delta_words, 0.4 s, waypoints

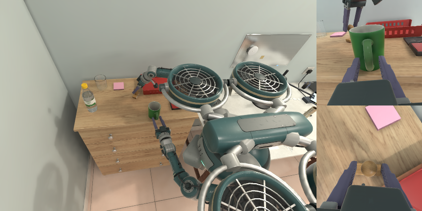R -98 785 820, -46 87 20, 38 -1 92, 48. L 53 806 591, -28 14 95, 96 0 28, 36. Camera 1800, 6 75 66, 100 -8 0

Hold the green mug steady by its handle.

R right 0 close 48 L right 0 close 36
